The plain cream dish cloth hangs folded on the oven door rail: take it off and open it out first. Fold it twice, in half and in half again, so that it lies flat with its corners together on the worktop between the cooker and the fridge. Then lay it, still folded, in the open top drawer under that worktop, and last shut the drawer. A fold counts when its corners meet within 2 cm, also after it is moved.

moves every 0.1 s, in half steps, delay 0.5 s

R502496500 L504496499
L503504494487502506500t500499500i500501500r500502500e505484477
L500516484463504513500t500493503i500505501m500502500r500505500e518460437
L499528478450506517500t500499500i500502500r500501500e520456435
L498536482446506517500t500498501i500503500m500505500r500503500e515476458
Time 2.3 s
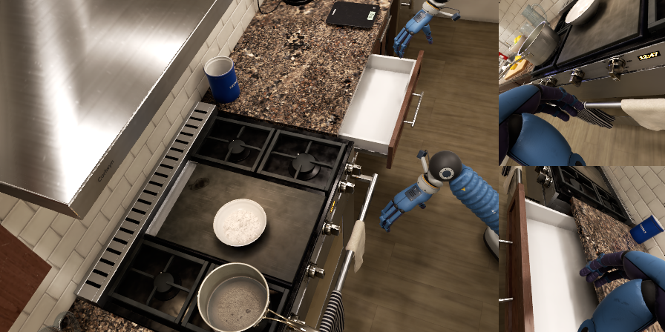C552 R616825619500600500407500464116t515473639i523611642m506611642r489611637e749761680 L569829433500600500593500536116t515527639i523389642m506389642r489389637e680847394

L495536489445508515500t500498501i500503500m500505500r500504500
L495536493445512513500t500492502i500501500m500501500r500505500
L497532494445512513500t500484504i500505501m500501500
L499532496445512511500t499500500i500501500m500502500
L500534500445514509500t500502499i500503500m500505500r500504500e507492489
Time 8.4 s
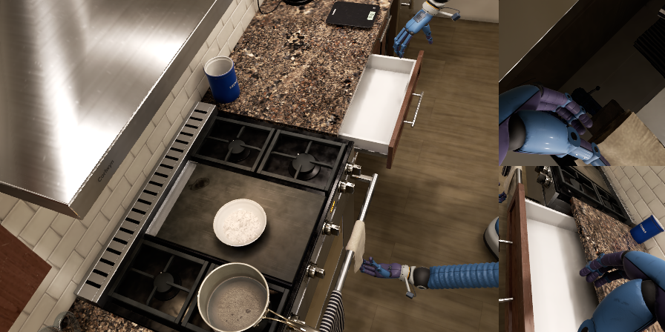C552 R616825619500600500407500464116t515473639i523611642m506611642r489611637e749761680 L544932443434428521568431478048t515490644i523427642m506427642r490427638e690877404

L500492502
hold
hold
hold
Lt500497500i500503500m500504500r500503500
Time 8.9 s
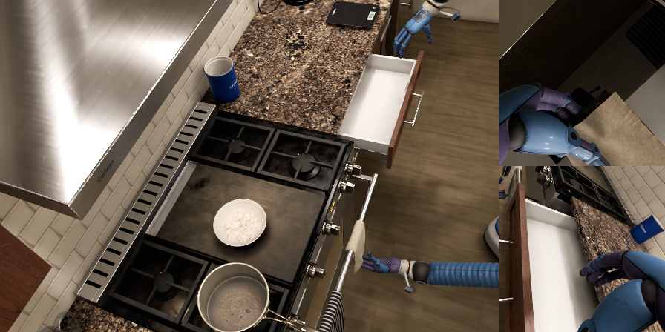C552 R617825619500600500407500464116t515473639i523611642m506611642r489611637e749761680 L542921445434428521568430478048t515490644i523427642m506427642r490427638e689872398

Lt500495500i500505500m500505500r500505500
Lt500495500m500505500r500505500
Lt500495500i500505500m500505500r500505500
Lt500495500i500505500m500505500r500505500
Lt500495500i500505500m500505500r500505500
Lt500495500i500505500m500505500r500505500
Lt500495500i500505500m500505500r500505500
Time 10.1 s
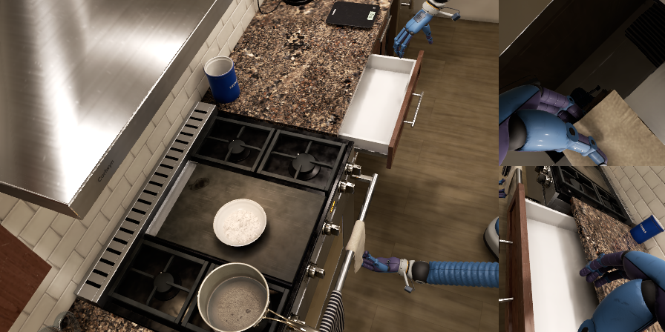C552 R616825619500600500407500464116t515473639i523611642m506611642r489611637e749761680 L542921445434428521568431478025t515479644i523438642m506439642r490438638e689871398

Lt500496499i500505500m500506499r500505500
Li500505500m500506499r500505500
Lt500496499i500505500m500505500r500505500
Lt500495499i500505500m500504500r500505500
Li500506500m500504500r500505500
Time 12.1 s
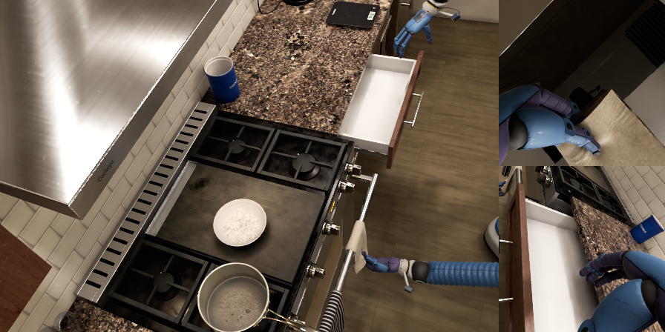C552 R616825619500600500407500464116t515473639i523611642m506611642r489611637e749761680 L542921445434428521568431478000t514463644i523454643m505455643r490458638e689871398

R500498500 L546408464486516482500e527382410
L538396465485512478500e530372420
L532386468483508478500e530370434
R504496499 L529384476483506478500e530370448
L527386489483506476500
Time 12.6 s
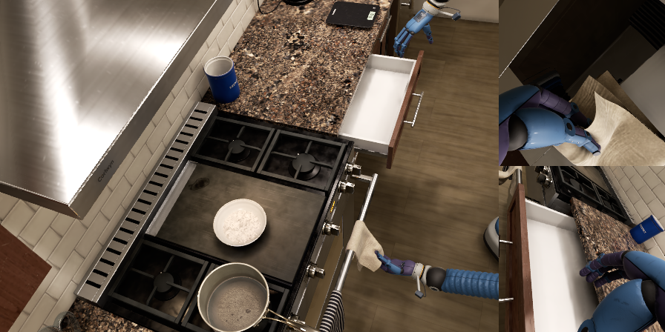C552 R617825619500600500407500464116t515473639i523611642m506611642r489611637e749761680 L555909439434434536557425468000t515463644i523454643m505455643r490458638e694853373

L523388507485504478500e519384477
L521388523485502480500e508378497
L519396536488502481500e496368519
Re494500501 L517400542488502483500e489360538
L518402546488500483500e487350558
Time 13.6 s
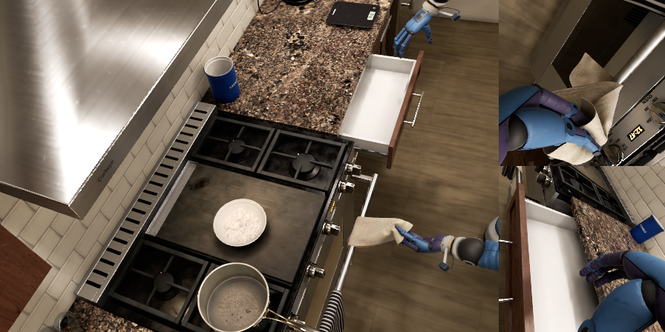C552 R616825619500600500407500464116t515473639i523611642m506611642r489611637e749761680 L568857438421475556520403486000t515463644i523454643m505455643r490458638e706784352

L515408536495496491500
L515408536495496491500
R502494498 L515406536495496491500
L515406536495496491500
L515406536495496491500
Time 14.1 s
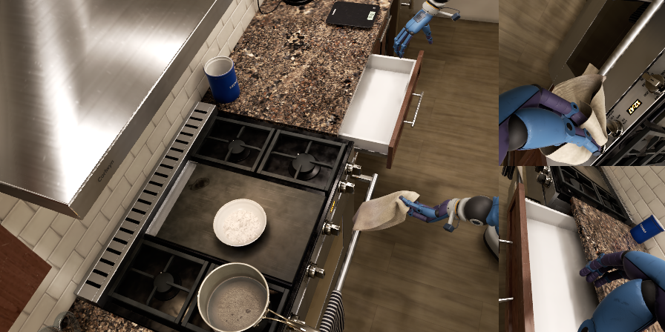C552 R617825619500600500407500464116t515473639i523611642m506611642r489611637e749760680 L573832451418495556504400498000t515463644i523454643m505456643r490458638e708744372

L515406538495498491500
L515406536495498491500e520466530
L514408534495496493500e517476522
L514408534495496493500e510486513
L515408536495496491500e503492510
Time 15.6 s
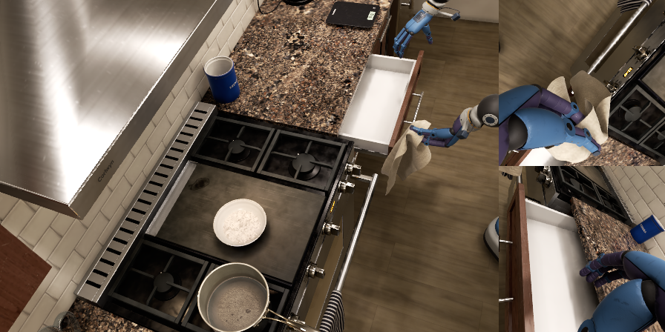C552 R616825619500600500407500464116t515473639i523611642m506611642r489611637e749761680 L580777474415520549482402510000t515463644i523455642m505456643r490458638e724714392

R504444499e491472509 L502444498e484484488
R502450498e491472509 L502450498e485482492
R502456498e491472507 L502458498e485480494
R502458498e491470507 L502460498e487478496
R502458500e493470507 L502460500e485480496
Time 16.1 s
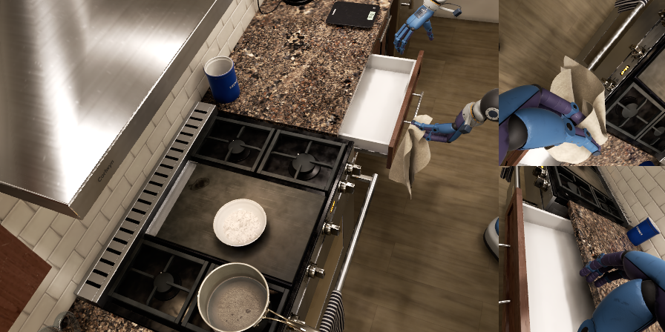C552 R617819619499600500407499464116t515473639i523611642m506611642r489611637e749759682 L581770475415519549483402510000t515463644i523455642m505456643r490458638e724712389

R502458500e493470507 L504458499e485480496
R504454497e493468505 L504458497e485480496
R504456497e491468505 L502458498e485482496
R502458498e491468505 L501460496e483486494
R502460498e491468505 L502462498e483488492
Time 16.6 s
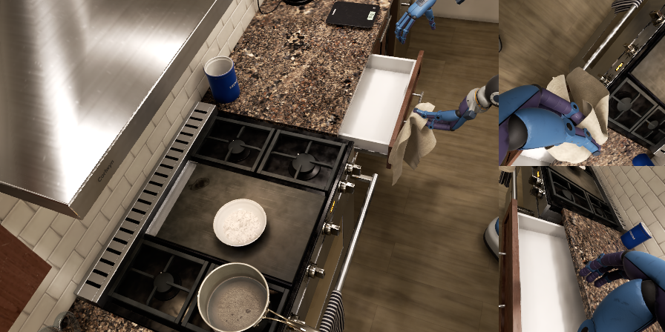C552 R617807619500600500407500464116t515473639i523611642m506611642r489611637e748750684 L581757474415519549483402510000t515463644i523455642m505456643r490458638e723705385

R502462498e490466503 L502464498e481492490
R502470500e490466503 L502472498e478496489
R502480498e490476503 L502484498e476510487
R502492498500500500500 Le479520491
hold
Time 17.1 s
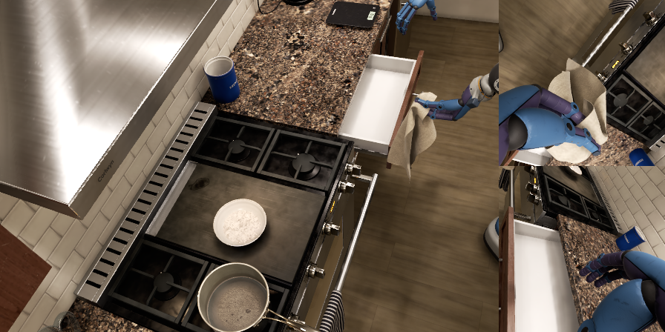C552 R617796619500600500407500464116t515473639i523611642m506611642r489611637e748741685 L581747474415520549483402510000t515463644i523455642m505456643r490458638e721700382

hold
R504490499
hold
hold
L504496497
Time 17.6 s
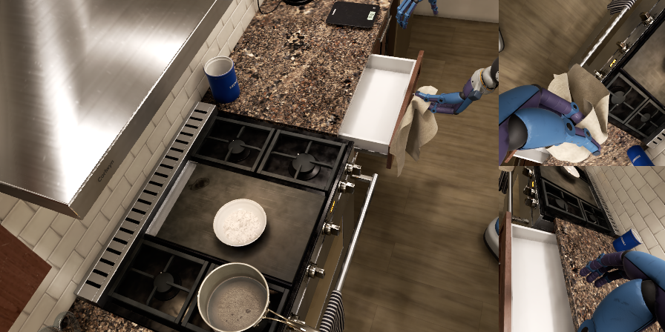C552 R616790619500600500407500464116t515473639i523611642m506611642r489611637e747733686 L581741474415519549483402510000t515463644i523455642m505456643r490458638e718700377

hold
hold
hold
hold
E504492
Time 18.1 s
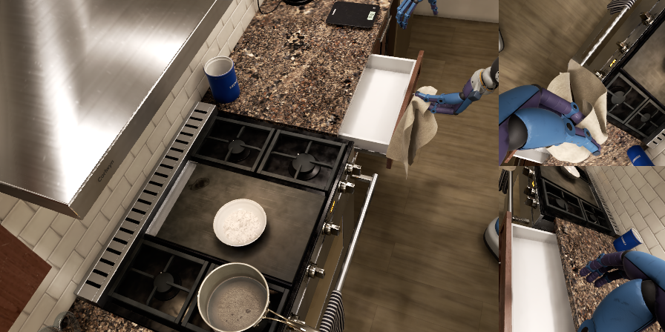C552 R616790619500600500407500464116t515473639i523611642m506611642r489611637e747733686 L581742474415519549483402510000t515463644i523455642m505456643r490458638e718700377

E513476
E520463
E518465
hold
hold
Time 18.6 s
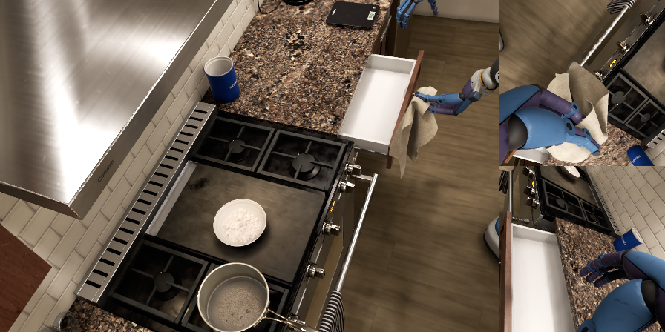C552 R616790619500600500407500464116t515473639i523611642m506611642r489611637e747733686 L580742474415519549483402510000t515463644i523455642m505456643r490458638e718700377

hold
hold
hold
hold
hold
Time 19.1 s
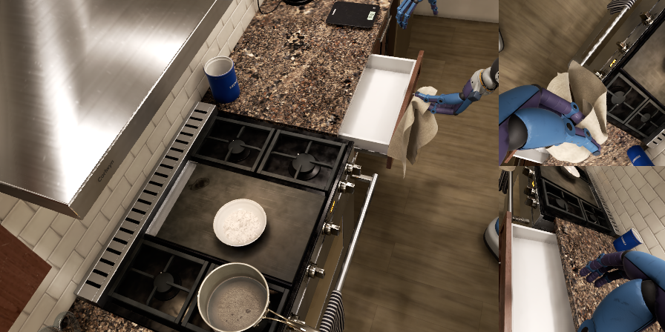C552 R616790619500600500407500464116t515473639i523611642m506611642r489611637e747733686 L581742474415519549483402510000t515463644i523455642m505456643r490458638e718700377

hold
hold
hold
hold
hold
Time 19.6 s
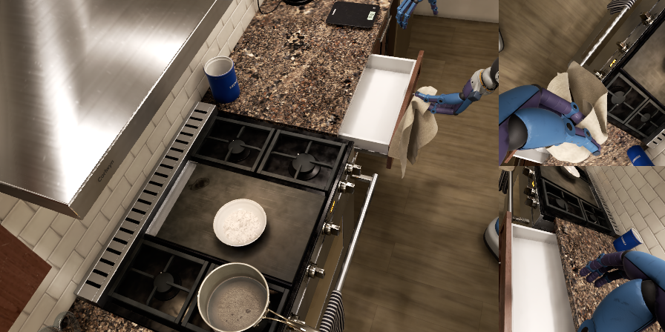C552 R616790619500600500407500464116t515473639i523611642m506611642r489611637e747733686 L581742474415519549483402510000t515463644i523455642m505456643r490458638e718700377

hold
hold
hold
hold
hold
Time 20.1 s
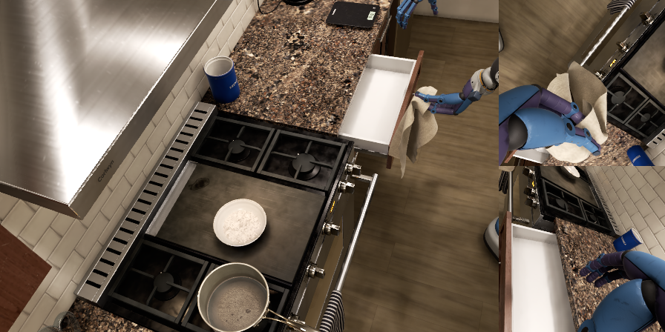C552 R616790619500600500407500464116t515473639i523611642m506611642r489611637e747733686 L581742474415519549483402510000t515463644i523455642m505456643r490458638e718700377

hold
hold
R488486465491512516500t500502501i500498500m500498500r500498500
R474478431482522533500t500503501m500499500r500495500
R472474417478526539500t500513504i500492501m500496500r500494500
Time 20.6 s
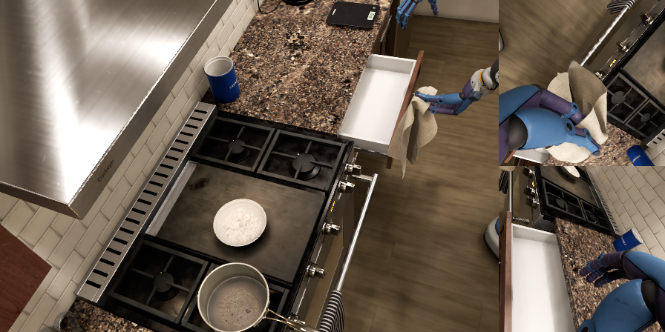C552 R616790619500600500407500464116t515473639i523611642m506611642r489611637e747733686 L581742474415519549483402510000t515463644i523455642m505456643r490458638e718700377

R474474415476526541500t500501500i500498500m500497500r500499500e476532507
R474474415476526541500t500501501i500496500m500495500r500497500e461566516
R472476417476526541500t500501500i500497499m500495500r500495500
R468478418476526541500t500506501i500496500m500495500
R468476414476526541500i500495500m500495500r500495500
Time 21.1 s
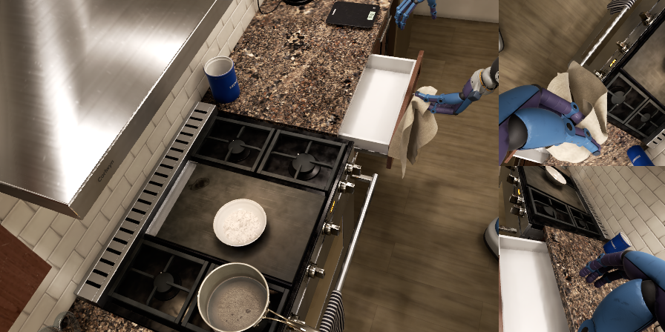C552 R614789614492600496405491470116t515474639i523609642m506610642r489610637e747733685 L580742474415519549483402510000t515463644i523455642m505456643r490458638e718700377

R469476411478528541500t500504500i500495500m500495500r500495500
R469476411478528541500t500503500i500496500m500495500r500495500
R469478411476528541500i500495500m500495500r500495500
R469480411476528541500t500502502i500495500m500495500r500495500
R476484413478526539500t500507500i500495500m500495500r500495500
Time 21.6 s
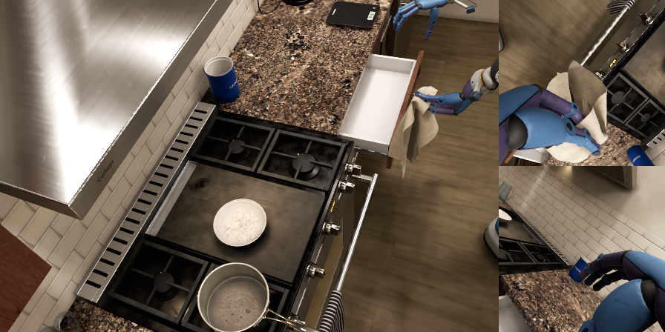C552 R602782589450585481414449502105t515482642i523602642m506603642r490602637e735749688 L581742474415519549483402510000t515463644i523455642m505456643r490458638e718700377

R482490415478526537500t500508500i500495500m500495500r500495500
R492494418474522533500t500504498i500495500m500495500r500495500
R500498420469514530500t500501499i500495500m500495500r500495500
R508500425461502524500t500505498i500495500m500495500r500495500e430568429
R516504429455490518500t500510500i500495500m500495500r500495500
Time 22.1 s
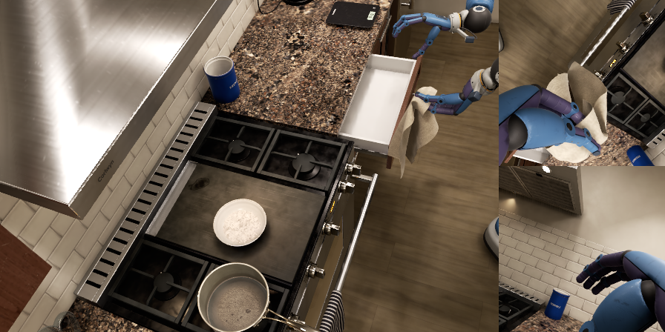C552 R592775566418555482442426535092t515487642i523594642m506595642r490594637e699774679 L581742474415519549483402510000t515463644i523455642m505456643r490458638e718700377

R524504431453484516500t500510501i500495500m500495500r500495500
R530510430453482514500t500504501i500495500m500495500r500495500 L504496500
R534512430453482514500t500504501i500495500m500495500r500495500e471562445
R536514428453482514500t500505501i500495500m500495500r500495500e473564439
R538514426453482514500t500504500i500495500m500495500r500495500e476578431
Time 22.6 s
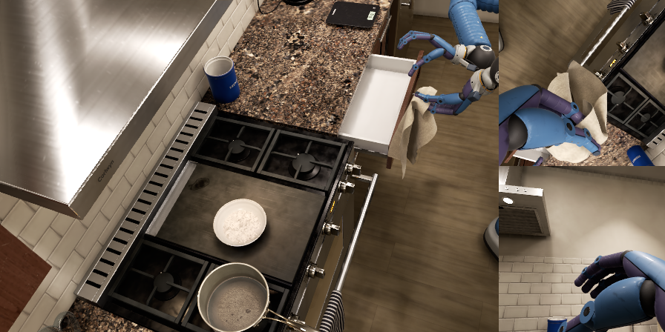C552 R589772544405525484470428563077t515494642i523586642m506587642r490586637e669797657 L580742474415519549483402510000t515463644i523455642m505456643r490458638e718700377

R538514426453482514500t500504500i500495500m500495500r500495500e490608418
R534512428453482514500t499504500i500495500m500495500r500495500e505632408
R529508432455484514500t499505500i500495500m500495500r500495500e519638399
R519502439463486512500t500505500i500495500m500495500r500496500e523618407
R507494448472486509500t500507501i500496499m500498499r500497500e522590419
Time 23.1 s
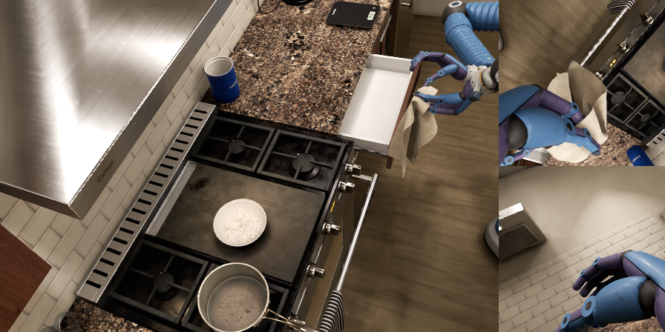C552 R596774524407499463467457584059t515504644i523578642m506579642r490578637e661814642 L580742474415519549483402510000t515463644i523455642m505456643r490458638e718700378

R500488454478488507500t501516502i499491498m500495499e518572427
R494486460480488505500t500501500i501500500m501500500e518562431
R495488474488492503500t500506500i500497500m500497500e514538455
R499494490t499493499i501503501m500500501
Rt500495499
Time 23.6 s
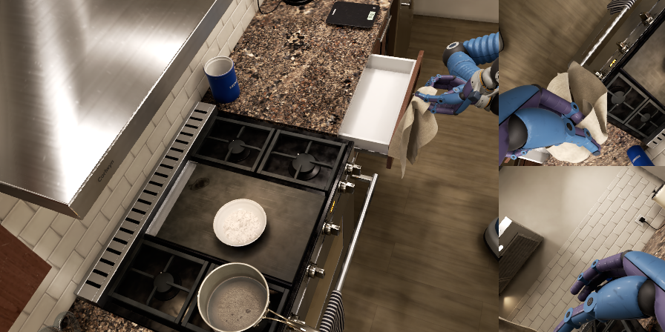C552 R604776505416471455456489589042t515513644i523570642m506570642r490570637e662845617 L581742474415519549483402510000t515463644i523455642m505456643r490458638e718700378

hold
hold
R504496498
R504494498
R506492496
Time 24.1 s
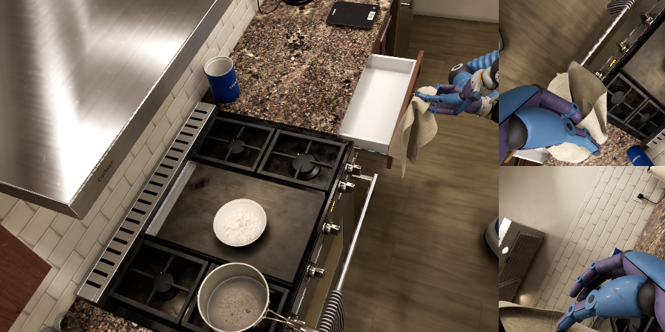C552 R603773497421461453449500586030t515521645i523565642m506567642r490569637e665858603 L580741474415519549483402510000t515463644i523455642m505456643r490458638e718700378

hold
hold
R504496500
hold
R502496498t500501500r500499500
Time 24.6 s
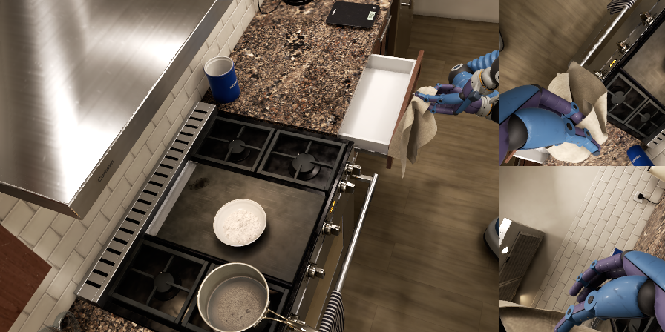C552 R603773497421462453449500586036t515516644i523567642m506567642r490569637e665858603 L580742474415519549483402510000t515463644i523455642m505456643r490458638e718700378

R486496497498492500500m500499500e510510503
R466494498498484500500t500501500i500499500m500498500e520520507
R460494496500482500500t500503501i499498500r500498500e524524501
R462492492500486502500t500501500i500499500r500499500e519526489
R467486484500492502500i500499500r500499500e514528465
R473484477m500499500r500499500e511532443
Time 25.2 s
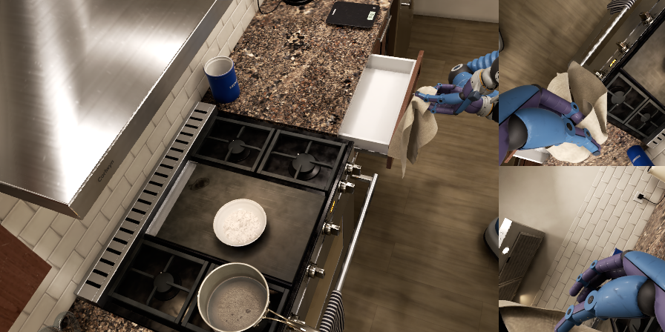C552 R604773497421462453449500586036t515516644i523567642m506567642r490568637e665858602 L580742474415519549483402510000t515463644i523455642m505456643r490458638e718700378

R475482475t500503500i500498500e509532433
R477482477t500501500i500499500e509530433
R485486487500500500500e506520456
Re503508484
R502496500
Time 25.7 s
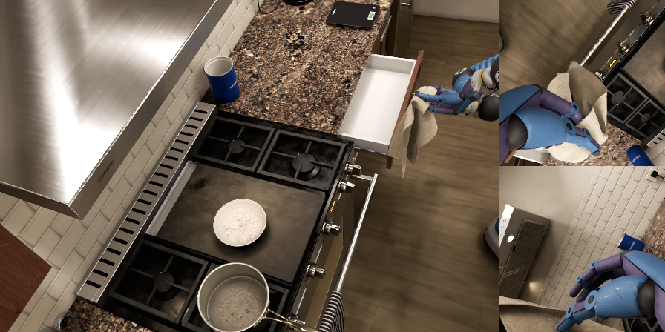C552 R593772494427461444439500579032t515518645i523565642m506565642r490566637e670864599 L580742474415519549483402510000t515463644i523455642m505456643r490458638e718700378

hold
hold
hold
Rt500502500i500498500m500497500r500498500
Rt500505500i500496500m500495500r500495500
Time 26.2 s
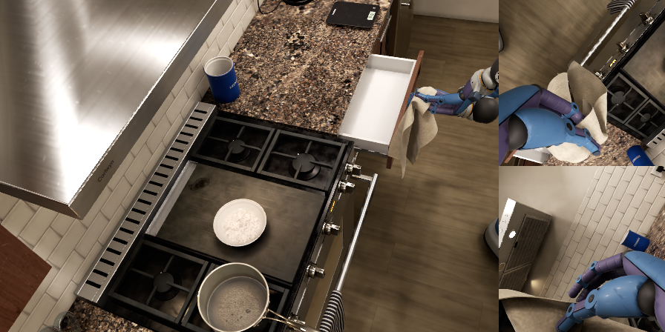C552 R588769490427461443438500579030t515519644i523564642m506564642r490565637e671870587 L580742474415519549483402510000t515463644i523455642m505456643r490458638e718700378

Ri500496500m500495500
Rt500505500i500495500m500495500r500495500
Rt500505500i500495500m500495500r500495500
Ri500495500m500495500r500495500
Rt500504500i500495500m500495500r500495500
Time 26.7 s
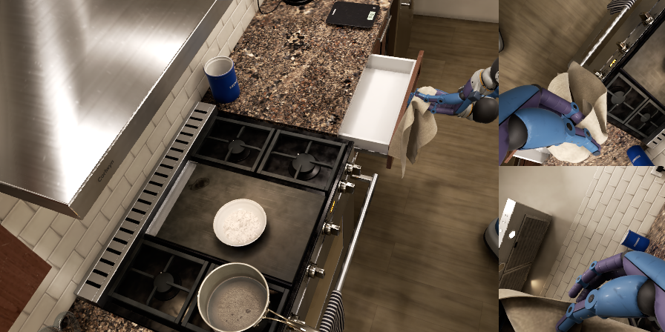C552 R588769490427461443438500579030t515519644i523564642m506564642r490565637e671870587 L581742474415519549483402510000t515463644i523455642m505456643r490458638e718700378

Rt500504499i500495500m500495500r500495500
Ri500495500m500495500r500495500
Rt500504499i500495500m500495499r500495500
Rt499505499i500495500m500494499r500495500
Rt499505499i500495500m500495500r500495500
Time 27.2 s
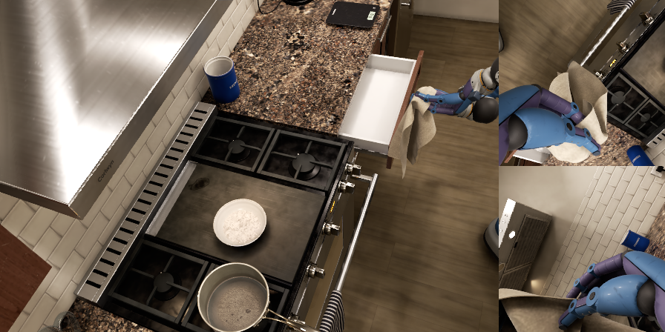C552 R588769490427461443438500579015t515526645i523557642m506556642r490557637e671870587 L581742474415519549483402510000t515463644i523455642m505456643r490458638e718700378

Rt500505499i499494499m500495500r500495500
Rt499500500i499493499m500494499r500495500
Rt500508499i498494497m500497498
Rt501520497i497489494m500495496
Rt502531495i495485492m499493495
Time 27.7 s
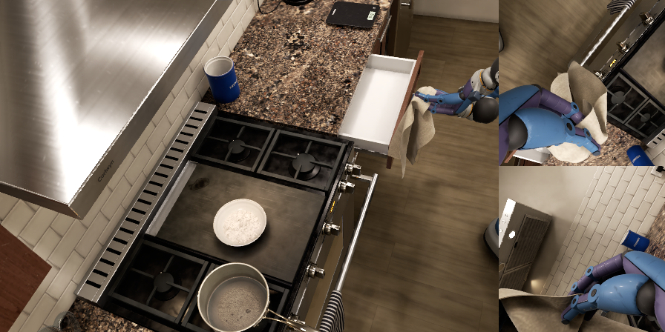C552 R588769490427461443438500579000t515534644i524549643m506547642r490549637e671870587 L581742474415519549483402510000t515463644i523455642m505456643r490458638e718700378

Rt502530495i495484492m499491495
Rt503530495
hold
hold
hold
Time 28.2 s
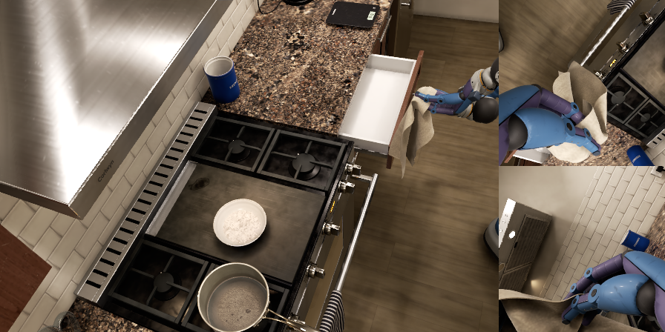C552 R588769490427461443438500579000t515534644i524547643m506546643r490542637e671870587 L581742474415519549483402510000t515463644i523455642m505456643r490458638e718700378

hold
hold
R506484502516502497500 L498492492498496492500
R508470506532502494500 L493490486493494486500
R508462508538502492500e456444544 L491488488493494486500
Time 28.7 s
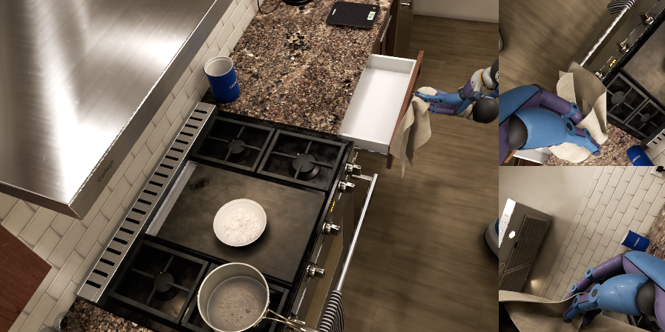C552 R588769490427461443438500579000t514536644i523548643m505547643r490542637e671870587 L581742474415519549483402510000t515463644i523455642m505456643r490458638e718700378

R508464508538504492500i496483491e454438540 L491490488493496486500
R508464506538504492500e458438536 L491488484493494486500
R508464502538502492500e460438532 L491488482493494486500
R506464502538502492500i494485492e459436528 L491488484493494486500
R506464502538502492500e461436526 L491490484491494484500
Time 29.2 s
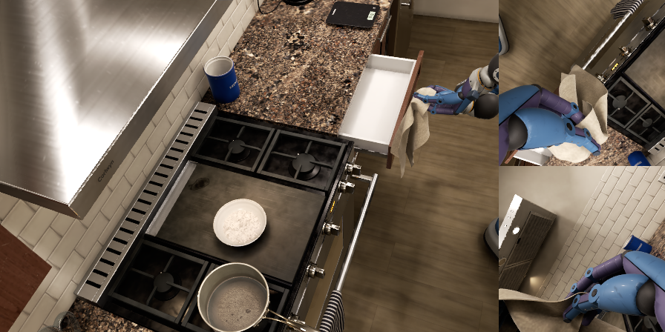C552 R588767490426469440439493579000t514536644i523548643m505547643r490542637e668866590 L579741473415525546478403511000t515463644i523455642m505456643r490458638e717699380

R504464502538502492500e461434520 L491488486491494484500
R504462502538504492500e463434516 L491488486493494486500
R502460502538504494500i496484492e465432512 L491490484493496486500
R498456498538502494500e464430508 L491488484493498486500
R496458498538502492500e466430504 L489490485491498486500
